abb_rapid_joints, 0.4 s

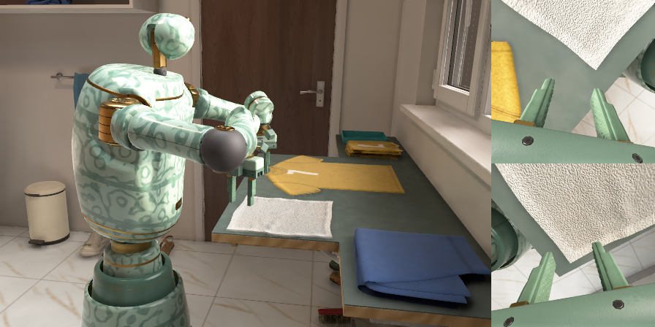R joints 99 33 -90 131 122 -111 64, 368 -97 878, -1 0 -100, 94 -34 0, 46. L joints 78 43 -64 134 136 -139 68, 377 165 891, 0 0 -100, -94 -33 0, 45. Torso joints 227. Base. Camera 559 -1251 1289, -15 96 -26, 99 16 1
T_ROB_R: MoveAbsJ [98.7,32.7,-89.6,130.6,122.2,-110.8,63.7], vmax, fine, tool0;
T_ROB_R: g_MoveTo 46.0;
T_ROB_L: MoveAbsJ [77.9,43.4,-63.7,134.5,136.0,-139.0,68.5], vmax, fine, tool0;
T_ROB_L: g_MoveTo 45.3;
Set_torso [227.1];
Set_base [0.0,0.0,0.0];

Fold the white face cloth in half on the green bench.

T_ROB_R: MoveAbsJ [91.2,36.1,-87.8,131.4,117.5,-113.6,49.2], vmax, fine, tool0;
T_ROB_R: g_MoveTo 43.0;
T_ROB_L: MoveAbsJ [72.6,37.7,-65.9,131.4,128.0,-138.9,55.3], vmax, fine, tool0;
T_ROB_L: g_MoveTo 41.3;
Set_base [0.1,0.2,0.0];
